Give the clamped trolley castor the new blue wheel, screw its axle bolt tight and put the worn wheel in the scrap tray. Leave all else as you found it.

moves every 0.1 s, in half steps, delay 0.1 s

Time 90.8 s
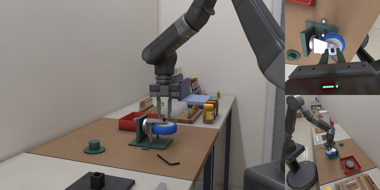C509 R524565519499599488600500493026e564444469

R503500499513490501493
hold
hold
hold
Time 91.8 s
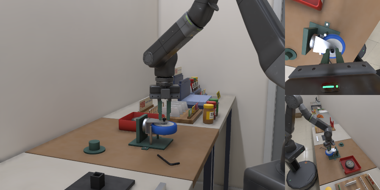C509 R524565519500600500600500503013e564442465

R502498501500500500495
hold
R502498501500500500495
R502500501500508500500
R502500501500548500500
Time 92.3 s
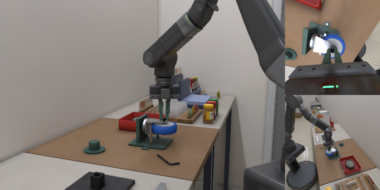C509 R524565519500600500600500500012e564442465

R502502501500592500500
R502502501500612500500
R503502499500618500500
R503502499500618500500
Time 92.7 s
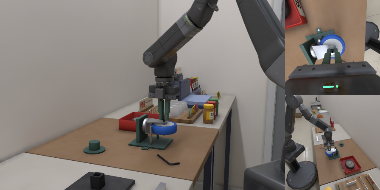C509 R524565519500600500581500441012e564442465

R503502499500618500500
R503502499500618500500
R503502499500618500500
R503502499500618500500
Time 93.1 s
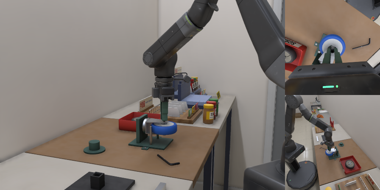C509 R524565519500600500496500400012e564442465

R503502499500618500500
R503502499500618500500
R504502497500618500500
R504502497500618500500
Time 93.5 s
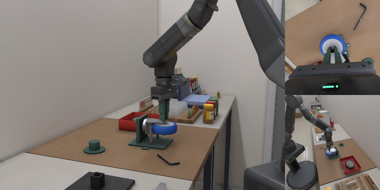C509 R524565519500600500421500438012e564442465

R504502497500618500500
R502502497500618500500
R502502497500618500500
R502502497499618502500
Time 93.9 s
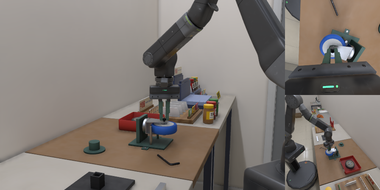C509 R524565519500600500400500509012e564442465

R501502498499618502500
R501502498500618500500
R501502498500618500500
R501502498500618500500
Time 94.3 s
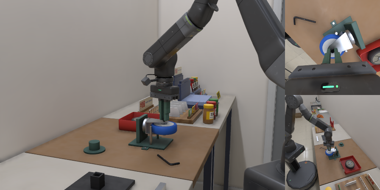C509 R524565519500600500442500582012e564443465

R501502498500618500500
R501502498502618501500
R501502498502610501510
R501502498499570502507
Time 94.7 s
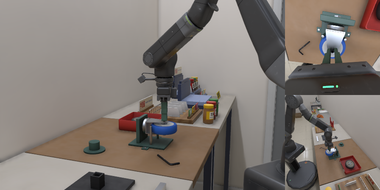C509 R524565519500600500533500594012e564443465

R501502498499528502500
hold
hold
hold
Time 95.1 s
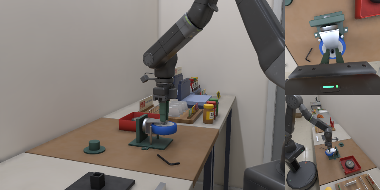C509 R524566519500600500544500590019e564443465

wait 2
R500498500500450500500
R500498500500400500500
R503498499500382500500
R504500497500380500500
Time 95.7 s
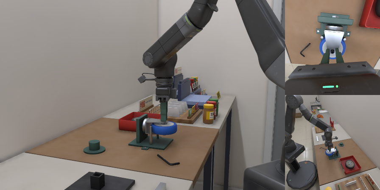C509 R524566519500600500499500600019e564443466

R503500499502380501500
R501498498502380501500
R503498499500380500500
R503498499500380500500
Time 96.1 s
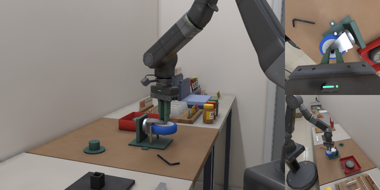C509 R524566519500600500422499562019e564443465

R503498499500380500500
R501498498500380500500
R501498498501380498500
R501498498501380498500
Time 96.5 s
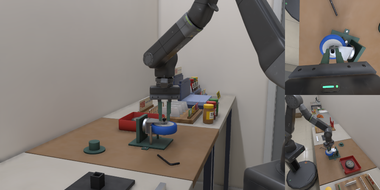C509 R524566519500600500401500489019e564443465

R503498499500380500500
R503498499500380500500
R503498499500380500500
R501498498500380500500
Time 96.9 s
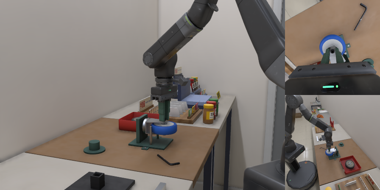C509 R524566519500600500456500410019e564443465

R503498499500380500500
R503498499500380500500
R503498499500380500500
R501498498500380500500
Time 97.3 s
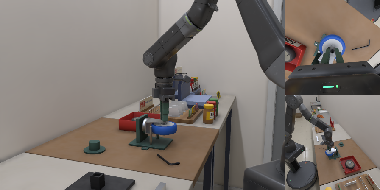C509 R524566519500600500532500405019e564443465

R501500498500380500500
R501500498500388500490
R503498499502430501500
R503498499502474501500
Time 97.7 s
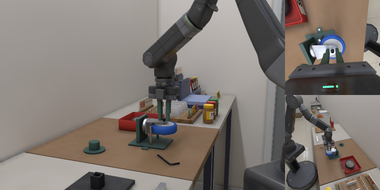C509 R524566519500600500595500469019e564443465

hold
hold
R503498499500500500495
R503498499500508500500
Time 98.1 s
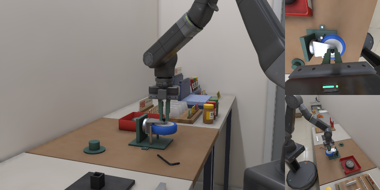C509 R524566519500600501597500474012e564442465

R501498498500550500500
R501498498500594500500
R501498498500616500500
R503498499499620502500
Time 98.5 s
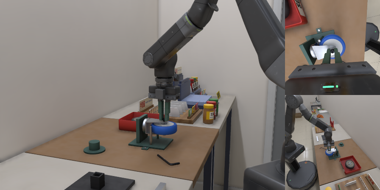C509 R524566519500600501581500442012e564443465

R503498499499620502500
R503498499500620500500
R503498499500620500500
R501498498500620500500
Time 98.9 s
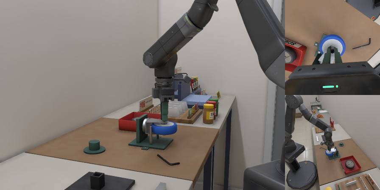C509 R524566519500600500495500400012e564443465

R501498498500620500500
R501498498499620502500
R503498499499620502500
R503498499500620500500
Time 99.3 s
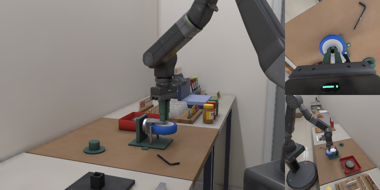C509 R524566519500600500426500433012e564443465

R501498498500620500500
R501498498500620500500
R501498498500620500500
R501498498502620501500
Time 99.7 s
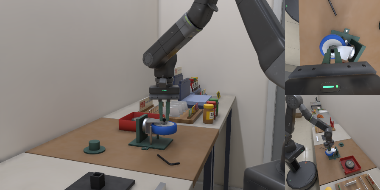C509 R524566519500600500403500526012e563443465

R501498498502620501500
R501498498499620502500
R501500498499620502500
R501500498502620501500
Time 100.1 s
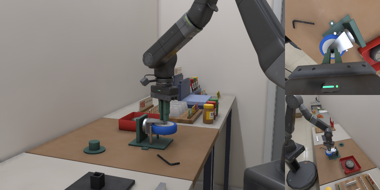C509 R524566519500600500459500591012e564443466

R501500498500620500500
R501498498500612500510
R501498498500572500507
hold
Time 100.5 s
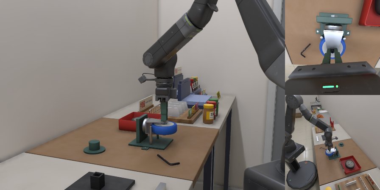C509 R524566519500600500540500592012e563443465

hold
hold
R503500499
hold
hold
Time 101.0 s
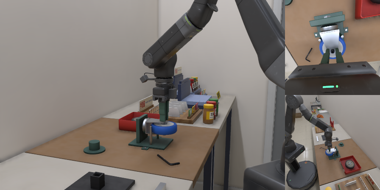C509 R524566519500600500544500590019e563443466

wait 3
R503498499502452501500
R503498499502402501500
R501498498500382500500
R501498498500380500500
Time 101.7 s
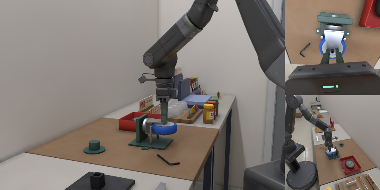C509 R524566519500600501510499599019e564443465

R501498498500380500500
R503498499500380500500
R503498499500380500500
R503498499500380500500
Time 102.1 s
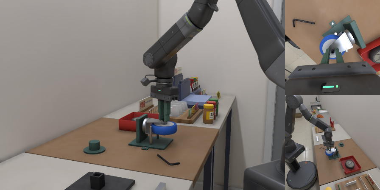C509 R524566519500600500422500562019e564443465

R503498499500380500500
R501498498500380500500
R501500498500380500500
R501500498501380498500
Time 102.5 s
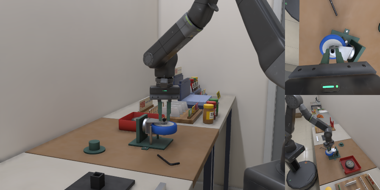C509 R524566519500600500402500478019e564443465

R503498499501380498500
R503498499500380500500
R503498499500380500500
R503498499500380500500
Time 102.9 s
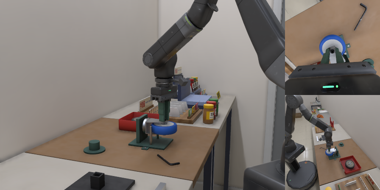C509 R524566519500600500446500416019e564443465

R501498498500380500500
R501498498500380500500
R501500498500380500500
R503500499500380500500
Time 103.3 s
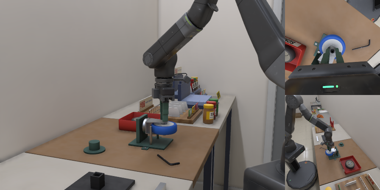C509 R524566519500600500542500409019e563443465

R503498499500380500500
R503498499500388500490
R503498499502430501500
hold
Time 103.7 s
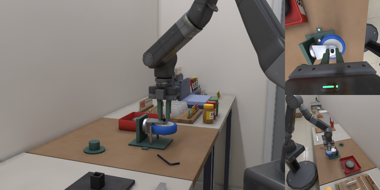C509 R524566519500600500595500469019e564443465

R501498498500496500500
hold
hold
hold
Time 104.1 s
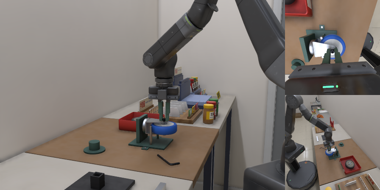C509 R524566519500600500596500473013e564443465

R501498498500500500490
hold
hold
R501498498500508500500
R501498498500550500500
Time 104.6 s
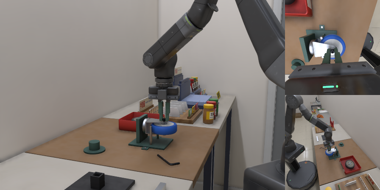C509 R524566519500600500596500473012e563443465

R501498498500594500500
R501498498500616500500
R501498498499620502500
R501498498499620502500
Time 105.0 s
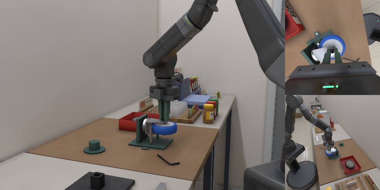C509 R524566519500600500557500418012e563443465

R501498498500620500500
R501498498500620500500
R501498498500620500500
R501498498500620500500
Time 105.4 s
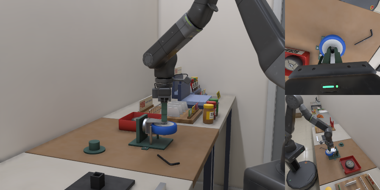C509 R524566519500600500473500404012e563443465

R501498498500620500500
R501498498502620501500
R501498498502620501500
R501498498500620500500
